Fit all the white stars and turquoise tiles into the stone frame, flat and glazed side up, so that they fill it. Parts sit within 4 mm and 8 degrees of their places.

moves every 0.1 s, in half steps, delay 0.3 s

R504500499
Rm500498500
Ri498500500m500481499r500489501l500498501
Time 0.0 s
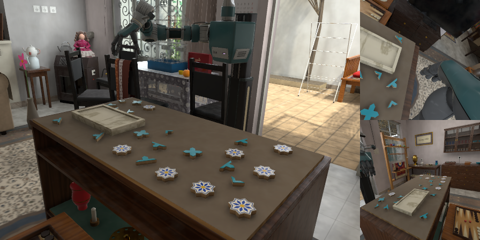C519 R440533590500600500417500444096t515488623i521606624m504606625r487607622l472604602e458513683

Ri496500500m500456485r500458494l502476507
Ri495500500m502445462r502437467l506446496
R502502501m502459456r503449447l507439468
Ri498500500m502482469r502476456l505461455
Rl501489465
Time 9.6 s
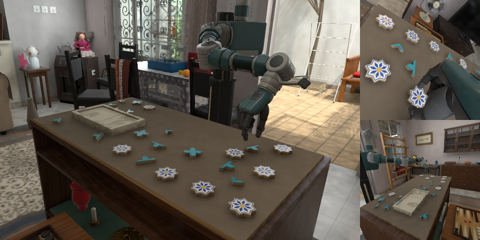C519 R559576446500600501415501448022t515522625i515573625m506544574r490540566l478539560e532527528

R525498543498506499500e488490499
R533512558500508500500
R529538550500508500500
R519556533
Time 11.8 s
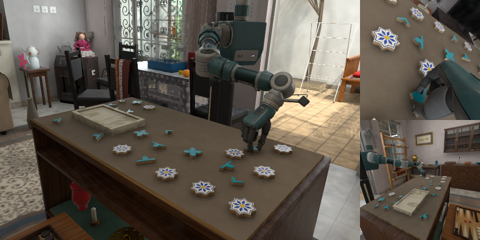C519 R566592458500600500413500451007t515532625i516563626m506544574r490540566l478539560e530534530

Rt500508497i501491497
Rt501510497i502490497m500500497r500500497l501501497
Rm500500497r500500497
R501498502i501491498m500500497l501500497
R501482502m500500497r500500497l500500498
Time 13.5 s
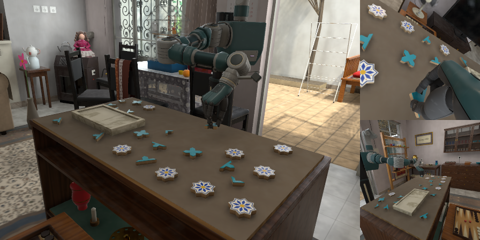C519 R527579478500600499417500444005t515533624i515561626m506544563r490542556l478541551e483524550

R381500565500492500500
R383500565500492500500
R383500565502494501500
R383500565502494501500
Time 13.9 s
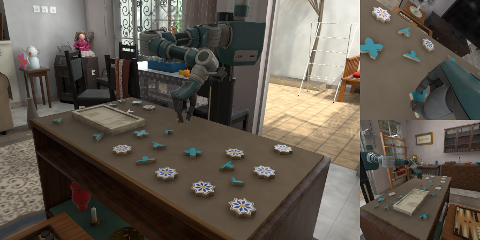C519 R505579490500600500419500441005t515533624i515561626m506544563r490542556l478541551e469519566

R381500565500494500500
R381500565498492499500
R381500565500492500500
R381500565500494500500
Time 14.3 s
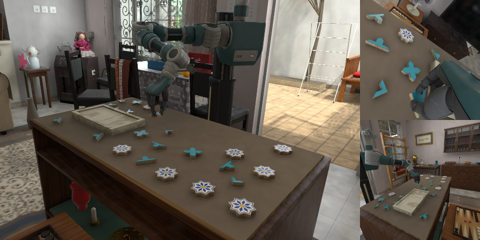C519 R480579504500600500423500436005t515533624i515561626m506544563r490542556l478541551e458510590

R383500564500494500500e503468580
R383500564499494502500e506474571
R381500563499492502500e508476557
R381500565500492500500e509476540
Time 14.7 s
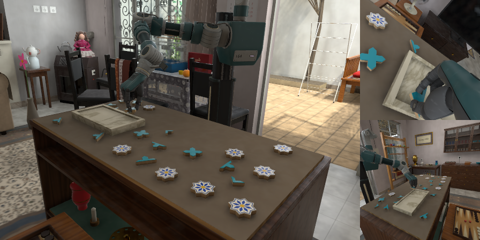C519 R451579519500600500427500432005t515533624i515561626m506544563r490542556l478541551e457499615

R386500562500494500500e508482529
R398504555499494502500
R416510546499494502500
R442516533
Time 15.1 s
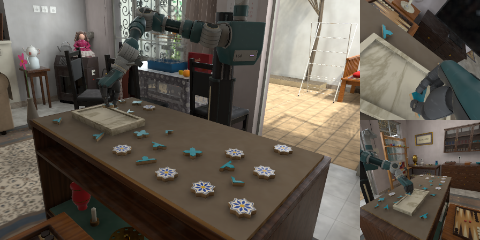C519 R429579531500600500430501428005t515533624i515561626m506544563r490542556l478541551e458495623

R468520518
R488514507
R499506502
hold
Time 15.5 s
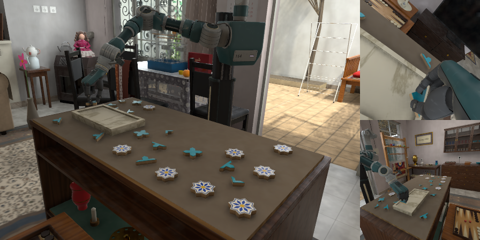C519 R409581541500600500433500426005t515533624i515561626m506544563r490542556l478541551e459495625

hold
hold
hold
R505502497
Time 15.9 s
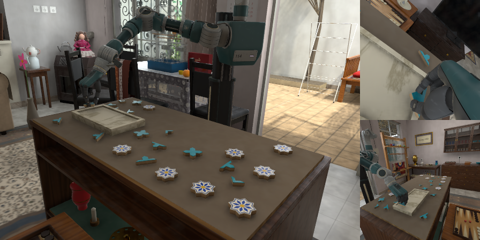C519 R408582542500600500433500426005t515533624i515561626m506544563r490542556l478541551e459495625

hold
hold
R504502499
hold
hold
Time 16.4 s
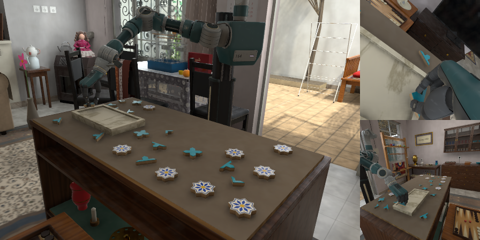C519 R408582541500600500433500426005t515533624i515561626m506544563r490542556l478541551e459495625

R503506497
R502512494500502500500
R502518494
R502520499500502500500
R504516501
R504510499
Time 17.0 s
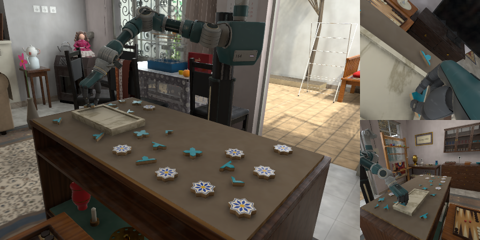C519 R408584541500600500432500426005t515533624i515561626m506544563r490542556l478541551e458496623

R504506499
hold
hold
hold
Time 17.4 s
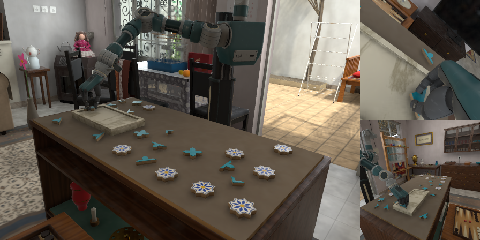C519 R408587540500600500432500427005t515533624i515561626m506544563r490542556l478541551e458496622

R504502501500502500500t501505499i501495499
Rt500499500i500499500
R502502501i500501500
Rt500498500i500502500
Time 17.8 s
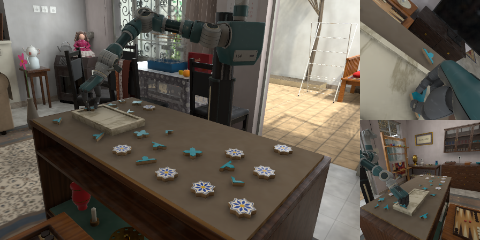C519 R408587541500600500431500427005t515533624i515561626m506544563r490542556l478541551e458496622

Rt500498500
Rt500498500i499503500
Rt500497500i499504500m500500502r500499501l500500501
R504498501m500498504r500499502l501498503
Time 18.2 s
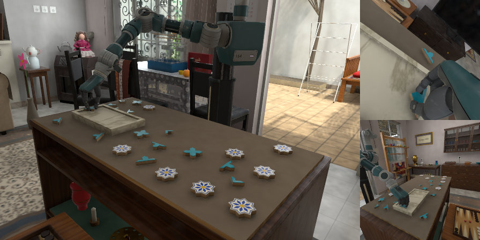C519 R408587541500600500431500427009t515530625i515563626m506544563r490542556l478541551e458496622

R504486501m500499506r500499506l500499505
R504468501i500500499l500499503e502498515
R504452499m500500503l500500502
R504448499m500502504r500500502l500500502
R504466501m500501504r500500502
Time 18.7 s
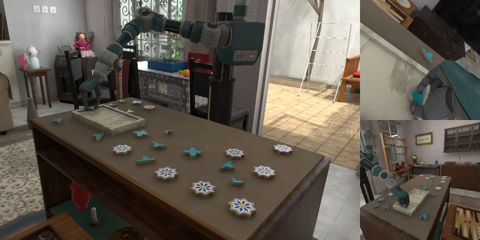C519 R408585541500600500431500427013t515527625i515567626m506542568r490541560l478539555e458495624

Rm500501504
Rr500500502l501500502
Rm500500502r500500502
B499500500
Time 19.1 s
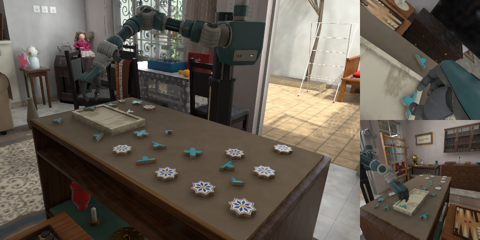C519 R408576541500600500431500427013t515527625i515567625m507544572r490541563l478539557e459493626

Rl500500501 B496496500
B490490500
B482482500
B475474500
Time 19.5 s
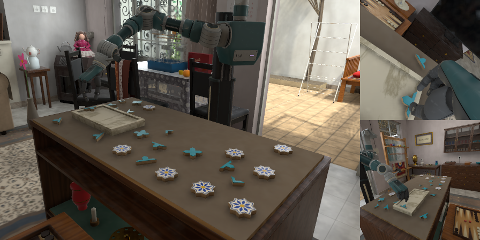C519 R408577541500600500431500427013t515527625i515567625m507543574r490541565l479539559e459493626

B469468499
B464463499
B460460500
B459458500
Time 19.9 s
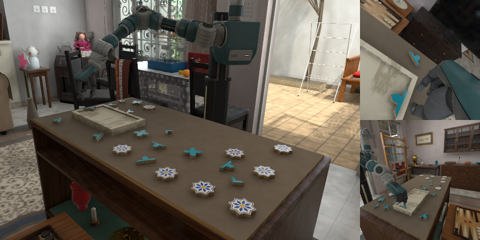C519 R398577546500600500431500427013t515527625i515567625m507543574r490541566l479539559e446494633

R504500501 B458457500
B459458499
B461460500
B465463499
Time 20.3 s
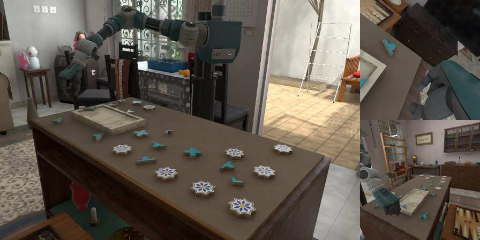C519 R379577556500600500431500427013t515527625i515567625m507543574r490541566l479539559e430494641

B469468500
B475474500
B481481500
B489488500
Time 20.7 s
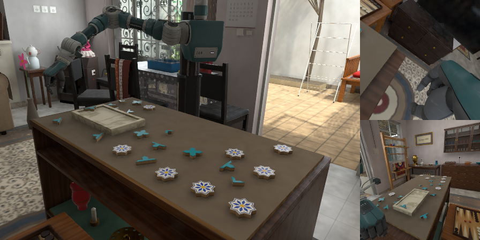C519 R357577567500600500431500428013t515527625i515567625m507543574r490541566l479539559e408493652

hold
hold
hold
hold
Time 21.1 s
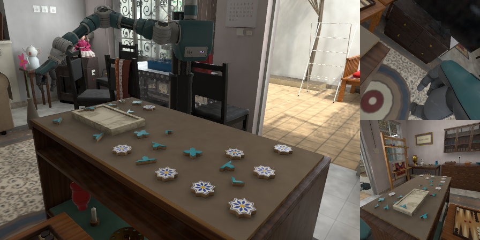C519 R346576573501600500431500428013t515527625i515567625m507543574r490541566l479539559e397493658

hold
hold
hold
hold
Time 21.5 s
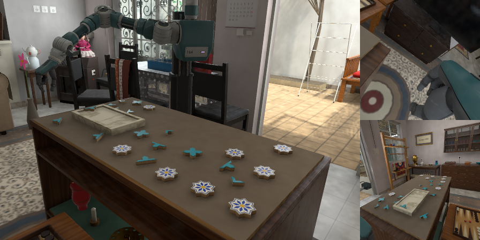C519 R347576572500600500431500428013t515527625i515567625m507543574r490541566l479539559e398493658

R512496489500504500500t500499500i500501500
R521492473500508500500
R539494447500516500500
R554498424500522500500e492508443
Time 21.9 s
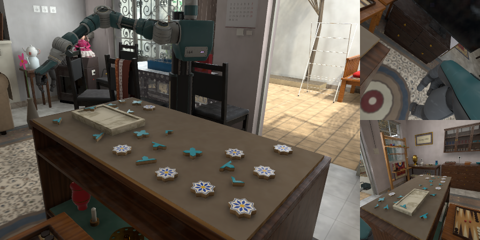C519 R346576572500600500431500428013t515527625i515567625m507543574r490541566l479539559e397493657

R568502403502528501500e490524428
R575502393501532502500e490540414
R578502390499534502500e495548405
R577500389500534500500e502560394
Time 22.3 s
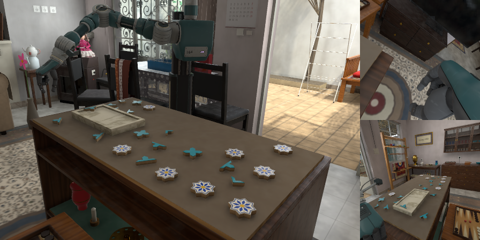C519 R355575560501600500422501437015t515526625i515568625m507543574r490541566l479539559e396494647

R575506393500534500500
R572514396500534500500
R560534416499528502500
R545550440499518502500
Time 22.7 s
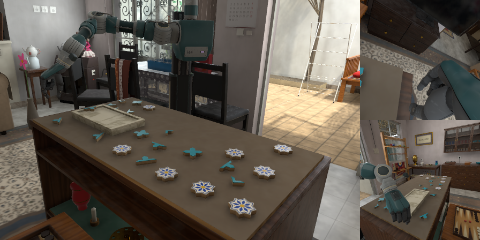C519 R368575539500600500410500455015t515526625i515568625m507543574r490541566l479539559e395503631

R524552469499510502500
R509540490
R502522501
R501508502500500500500
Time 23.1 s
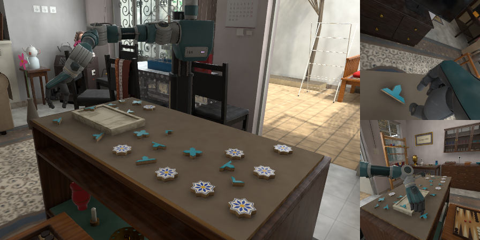C519 R381582520500600500403500474015t515526625i515568625m507543574r490541566l479539559e401516610

R501500502
hold
hold
hold
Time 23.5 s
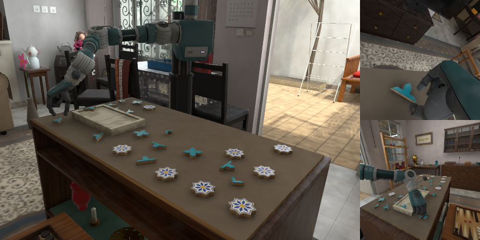C519 R382587519500600500403500476015t515526625i515568625m507544574r490541566l479539559e402518607

R501498504
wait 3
R500512500500498500500t500506500i500496500
R499522498500496500500
R500526500t500506500i500496500
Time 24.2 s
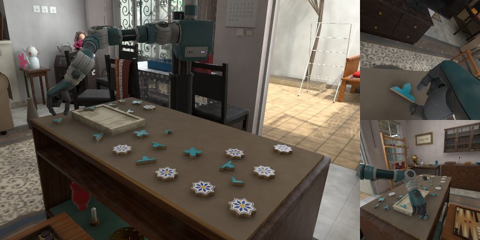C519 R382587519500600500403500476015t515526625i515568625m507544574r490541566l479539559e402518607

R501522502t500505500i500496500
R501512504t500505500i500496500
Rt500505500i501495500
R501500502t500505500i501495500
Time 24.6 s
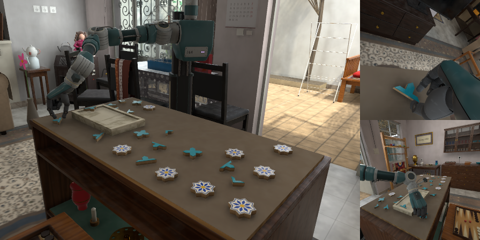C519 R382591518500600501403500474007t515532625i515564625m507543574r490541566l479539559e403519606

Rt500505500i501495500
Rt500502500i500498500
Rt500505498i500496498m500500499
Rt501509496i501492497m500500497r500500497l500500497
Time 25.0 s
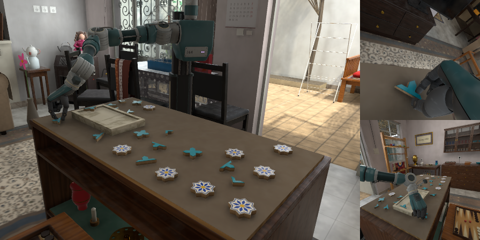C519 R382592518500600500403500474000t515538625i516559626m507544574r490541566l479539559e403519606

Rl501500497
Rt501509497i501491497m500500497
Rm500500497r500500497l501501498
R501496502m500500497l500500498
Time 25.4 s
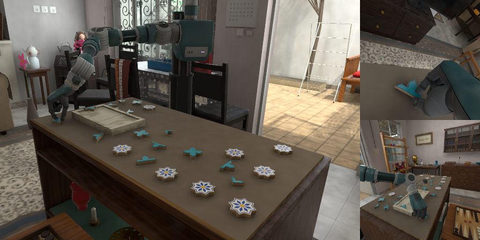C519 R382592518500600500403500474000t515539624i516558625m507544572r490541563l479539557e403519606

R501484502m500500497r500500497l500500498
R503466503m500500497r499500497l500500498
R513450512500494500500
R531442524500488500500m500500497r500501497l500501498
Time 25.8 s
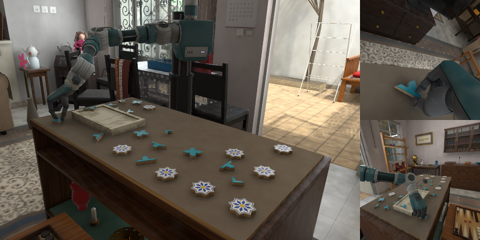C519 R382591518500600500403500474000t515539624i516558625m507544569r491541560l479540555e403519606

R560452543500478500500
R585472558500470500500m500500497r500501498l500501498
R597490566500466500500
R601498567501464498500
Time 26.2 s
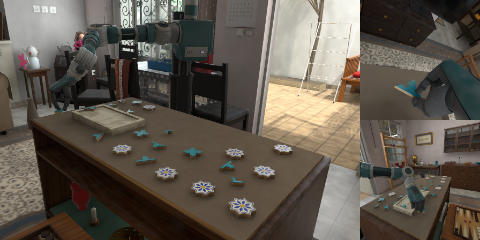C519 R388580523500600500406500466000t515539624i516558625m507544565r490541557l479541552e399513613

R599504567501464498500m500501499r500502499l500501500
R595504566501464498500e491480543
R583508558502468499500e495486532
R567512547501476498500e498488520
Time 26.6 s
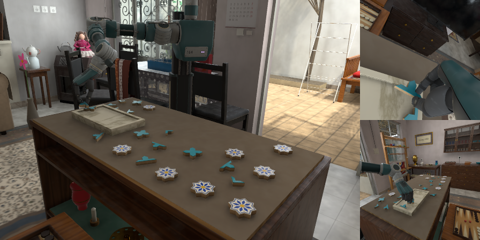C519 R409579536499600500418499443000t515539624i516558625m507544563r490542556l478541551e396506624

R547518533500484500500
R528518519500490500500
R514512508
R505506504501498498500
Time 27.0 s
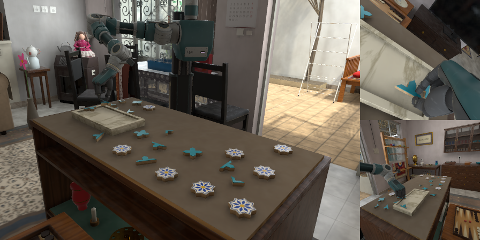C519 R422580546500600500429500430000t515539624i516558625m507545563r490543556l478542551e396504628

hold
R501500502
R501500502
R501504504500502500500
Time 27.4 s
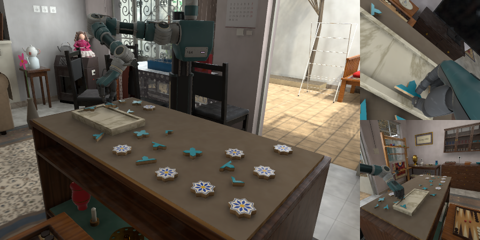C519 R425582547500600500431500428000t515539624i516558625m507545563r490543556l478542551e396504628

R499508504500504500500
R501514504
R501516502
R501512502
R501508502
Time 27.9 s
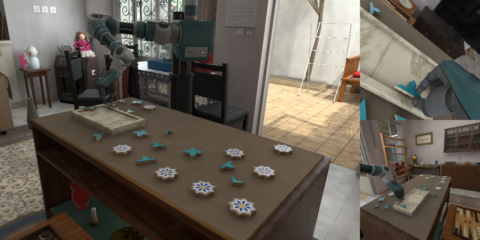C519 R424583547500600500430500429000t515539624i516558625m507545563r490543556l478542551e396504628

hold
hold
hold
R502502501t501504499i501496499
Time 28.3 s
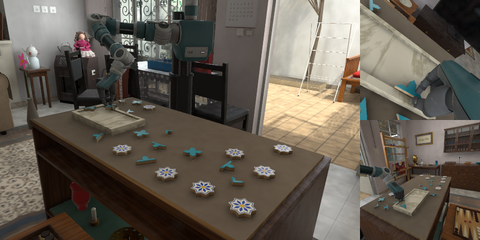C519 R424586548500600500430500429000t515539624i516558625m507545563r490543556l478542551e396504627

Rt500501500i500499500
Rt500499500i500501500
Rt500498500i500502500
Rt500498500i500502500
Rt500498500i499502500
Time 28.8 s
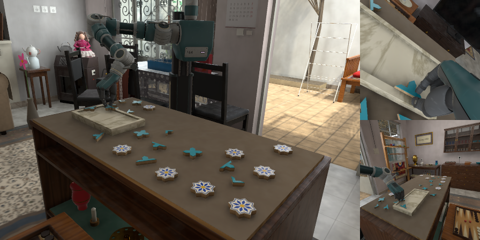C519 R424586547500600500430500429000t515538625i516559626m507545563r490543556l478542551e396504627

Rt500498500
hold
Rt500497500m500498503r500498504l501498502
Rm500497505l500499503
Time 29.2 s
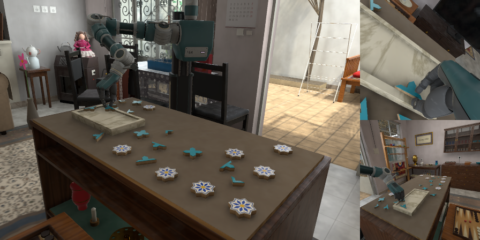C519 R424586547500600500430500429003t515536624i515561625m507545563r490543556l478542551e396504627

Rm499499507r500498507l501498505
Rt500499500m499500504r500500504l500499503
Rm500500503r500500502
Rt500498500i500501500m500500502r500500502l500500502
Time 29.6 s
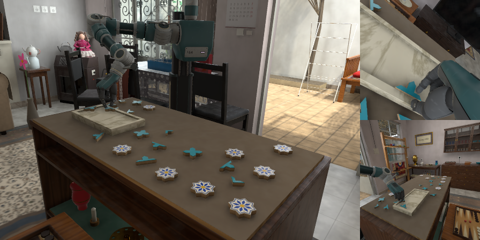C519 R424586547500600500430500429004t515533624i515562626m507542567r490541559l478541553e396504627

R501486502499502502500m500500502
R501470502499506502500m500500502
R505470510500522500500m500500502r500500502l500500502
R510482515500540500500m500500502
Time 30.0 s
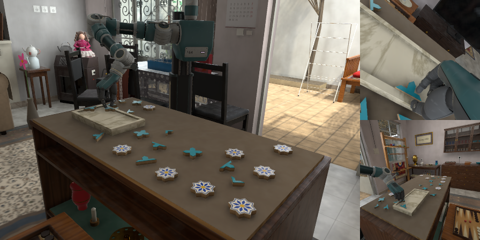C519 R424585547500600500429500429007t514531624i515563626m506543571r490541564l478540557e396504627

R513494519500556500500m500501502
R513500520500564500500r500499501
R512502522502568501500
R514502523502570501500
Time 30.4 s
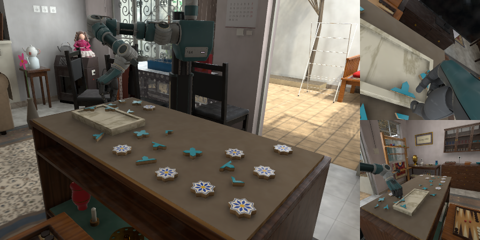C519 R426580550500600500413500450007t514531624i515563626m506543573r490541566l478540559e396507624

R514502523500570500500
R514504525500568500500
R512514522500560500500
R509524517502550501500
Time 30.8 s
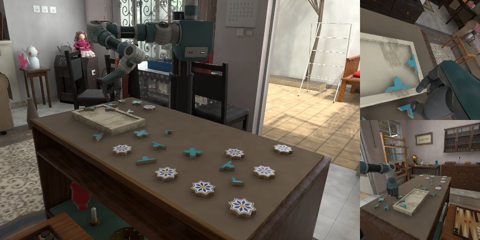C519 R428580554500600500400500498007t514531624i515563626m507543574r490540566l478540559e399513614

R507532512502534501500
R504532507500518500500
R503522505500508500500
R501510504
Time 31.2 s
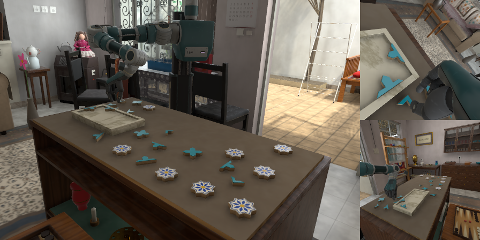C519 R430583558500600500405500532007t514531624i515563626m507543574r490540566l478540559e401517609

hold
hold
R499508502
R498518501
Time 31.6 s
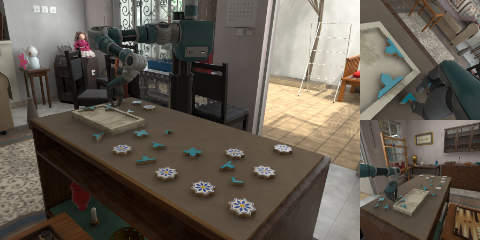C519 R430587558500600500407500537007t514531624i515563626m507543574r490540566l478540559e402519607

R499524502500498500500
R501524502
R501516502
hold
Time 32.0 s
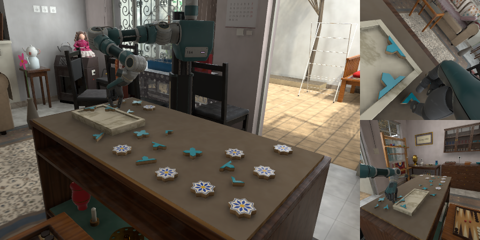C519 R430590558500600500407500537007t514531624i515563626m507543574r490540566l478540559e402519607

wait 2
Rt501505500i501494500
hold
Rt500505500i500494500
Rt500505500i500494500
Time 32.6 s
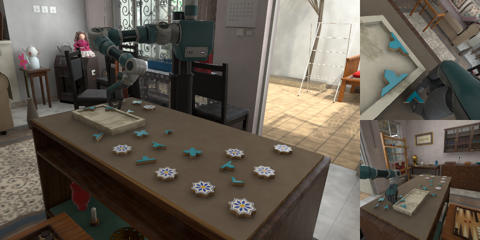C519 R430592558500600501407500536007t514531624i515563626m507543574r490540566l478540559e402520607

Rt500502499i500497499
Rt501506498i501493497m500500498r500501498l501500499
Rt501508497i502492496m500500497r500500497l501500497
Rt501509497i501492497m500500497
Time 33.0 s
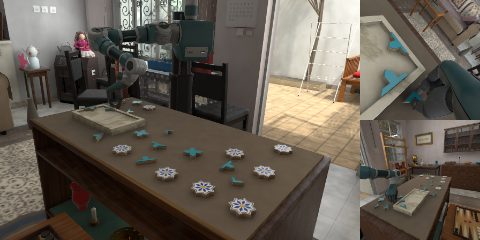C519 R430592558500600501407500536000t515535625i516558627m507543574r490540566l478540559e402520607

R501500502m500500497r500500497
Ri501492498m500500497r500500497l500500498
Rt501508498m500500497l500500498
Ri501491497m500500497r500500497l500501498
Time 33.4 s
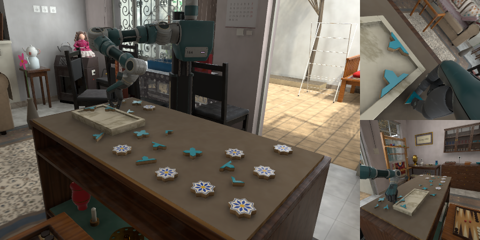C519 R430592558500600501407500536000t515536624i516556625m507543571r491540563l479540557e402520607

Rm500500497l500501498
R501490502t501509497m500500497r499500497l500501498
R501472502
R503452488500492500500m500500497r500501498l500501498
